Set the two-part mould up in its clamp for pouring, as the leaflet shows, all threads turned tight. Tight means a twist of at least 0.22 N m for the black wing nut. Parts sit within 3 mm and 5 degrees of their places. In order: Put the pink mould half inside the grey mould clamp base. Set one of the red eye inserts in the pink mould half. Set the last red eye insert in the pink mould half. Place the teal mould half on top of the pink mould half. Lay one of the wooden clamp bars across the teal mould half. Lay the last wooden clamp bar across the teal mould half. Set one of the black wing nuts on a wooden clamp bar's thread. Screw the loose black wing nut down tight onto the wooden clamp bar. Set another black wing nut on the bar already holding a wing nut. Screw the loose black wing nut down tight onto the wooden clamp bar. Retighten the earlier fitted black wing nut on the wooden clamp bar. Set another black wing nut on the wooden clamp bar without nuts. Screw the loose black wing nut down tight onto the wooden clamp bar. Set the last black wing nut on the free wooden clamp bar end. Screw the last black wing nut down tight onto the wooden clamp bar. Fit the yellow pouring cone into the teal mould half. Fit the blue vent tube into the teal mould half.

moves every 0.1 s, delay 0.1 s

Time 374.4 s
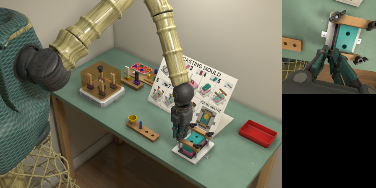C537 R544786549500600500568500427025e503634613

R500500500
hold
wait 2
R499494500
R499489500
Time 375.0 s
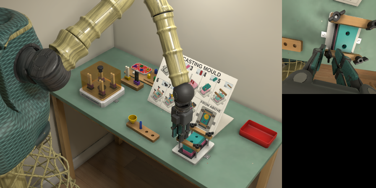C537 R544786549500600500568500426030e503634613

R497486501500501500500
R495485503500503500500
R490484507500506500500e484490509
R484485512500509500500e479490513
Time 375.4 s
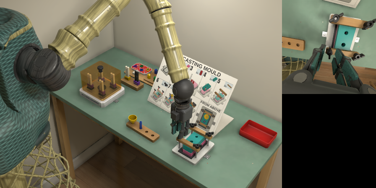C537 R543780549500600500566500425030e500630613

R475489519500514500500e474490516
R467494525500518500528e470491519
R460498530500522500500e465492522
R457499532500524500500e462492522
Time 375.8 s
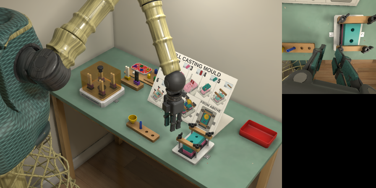C537 R533776557500600500550499413030e489625620

R455500533500525501500e460491520
R455500534501525501500e460490518
R457501533501524501500e461490515
R459502531501523500500e463491513
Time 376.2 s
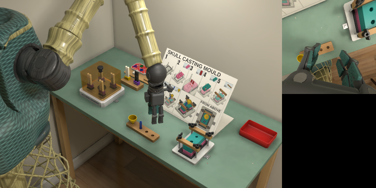C537 R515776571500600499516499401058e472621629

R462505529500522500500e468493510
R465507526500520501500e474496508
R471514522501516501500e483504509
R478519517501513501500e492512511
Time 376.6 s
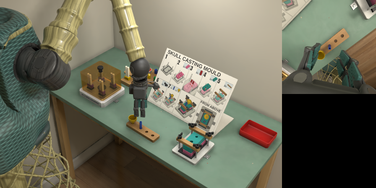C537 R498778583501600499483499401058e457619635

R485519512501508501500
R489515509
R493509505500501500500
R496504502
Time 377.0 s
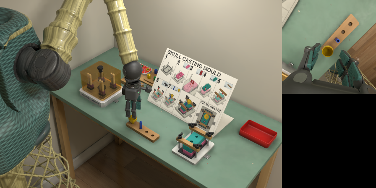C537 R491785589500600500470500404058e454624640

R498502501
hold
hold
hold
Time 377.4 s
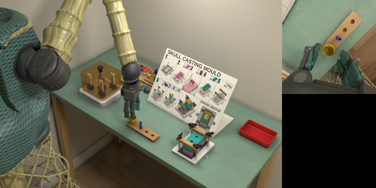C537 R490787590500600499470499405058e453626641

R500502500
R500507500
R500513500
R500516500
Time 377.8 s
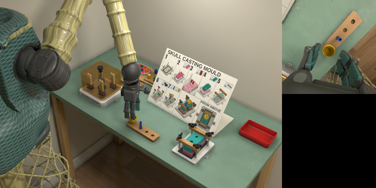C537 R490788590500600499470500405058e454627641

R500515501e502520509
R500512500e501517508
R500508500e501511505
R500504500e501506502
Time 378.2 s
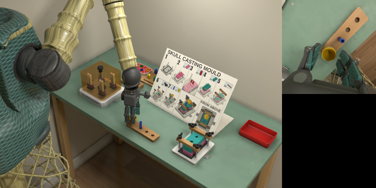C537 R490794590500600499470499405058e455635645

hold
R499500500
R499500500500500500486
hold
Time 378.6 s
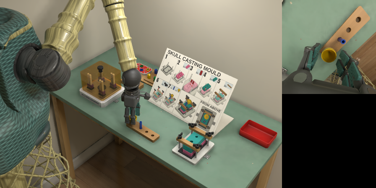C537 R490796590500600499470499405058e455636646

hold
hold
R500499500500500500494
hold
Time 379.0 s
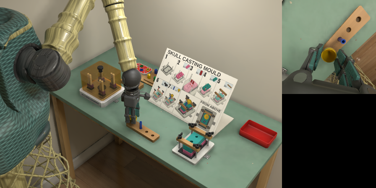C537 R490796590500600499470499405044e456636645

R500500500500500500497
hold
hold
hold
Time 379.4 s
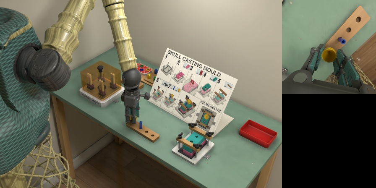C537 R490796590500600499470499405038e456636645

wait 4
R500496500
R500491500
R502487499500499500500
R506484499500498500500e500483491
R514479500500497500500e503476486
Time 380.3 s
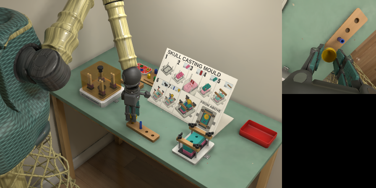C537 R490792590500600499470499404038e456632643

R521474499500495500500e506471480
R529474498500493500500e511472478
R536476496500491500500e514479481
R542480495500490500500e517487484
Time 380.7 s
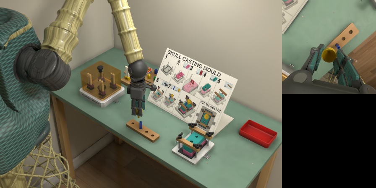C537 R499782589500600500478500403038e458621636

R546484493500490500500e518494488
R548486490500489500500e521499489
R549486487500488499500e523500489
R548487483500488499500
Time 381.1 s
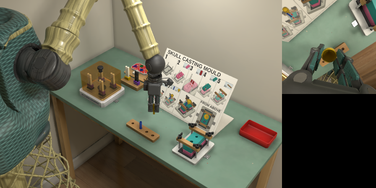C537 R518775586499600500493500400038e466618630

R547488479499489499500
R545488475499489499500
R543489472500488499500e529501480
R537492472500489500500
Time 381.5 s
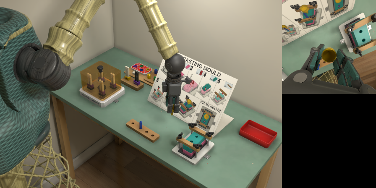C537 R539770577500600499510499401038e478618623

R531496473500491500500
R528500474500491499500
R527505473500491499500
R524512475500492499500
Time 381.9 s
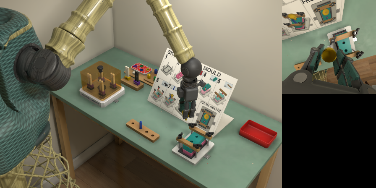C537 R553768565499600500525500403038e491619614

R519517479500494499500e527514484
R513517485e521514490
R508513491e515510493
R503507495e509505494
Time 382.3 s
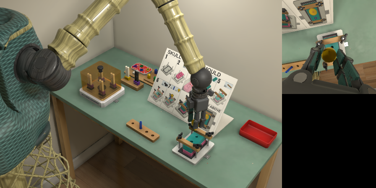C537 R562774556500600500534500406038e502624606

R501503496
R501501499
hold
hold
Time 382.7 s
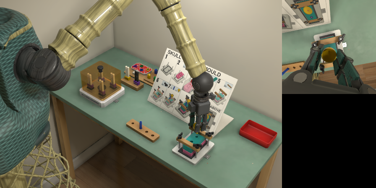C537 R563777554500600500534500406038e505625604

R499499500500499500500
hold
hold
R499504499
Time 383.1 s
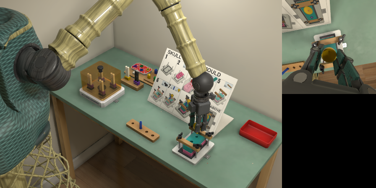C537 R563777554500600500534500406038e505625604

R499508499
R499509498
R499508499
R499507500
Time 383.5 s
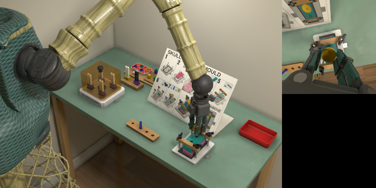C537 R563780554500600500534500406038e507627603

R499506500
R499506500
R500506500
R500505500
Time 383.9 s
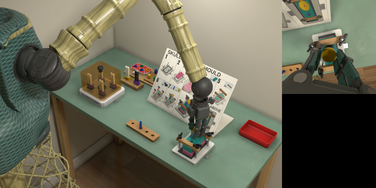C537 R563783554500600500534500406038e509628602

R499504500
hold
hold
hold
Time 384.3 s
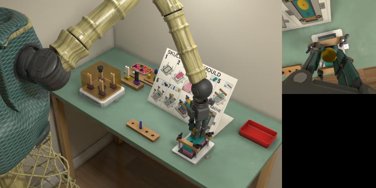C537 R563784554500600500534500406038e510629602

R500501500499500500503
hold
R499500500500500500509
hold
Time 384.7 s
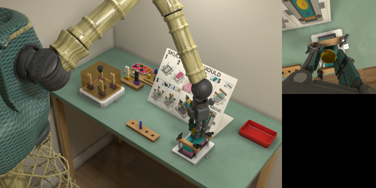C537 R563785554500600499534499406041e509630603

R499499499
hold
hold
hold
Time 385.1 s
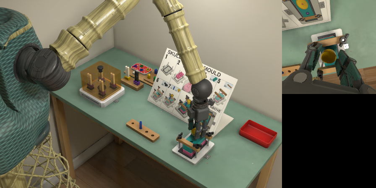C537 R563784554500600500534500406050e510630602

hold
R499495500500500500504
R499492500
R499492500500497500500
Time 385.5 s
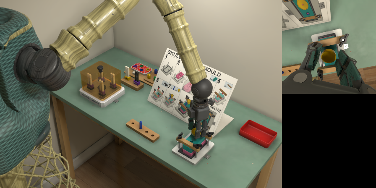C537 R563783554500600500534500406053e509629602

R499495500500492500500
R499497500500481500500
R499499500500471500500
R499499499500466500500
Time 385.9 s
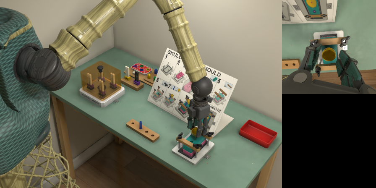C537 R563782554500600500552500415054e509626600

R499499500500464500500e505488479
R499499500500464500500
R500499500500465499500
R499499500500465499500
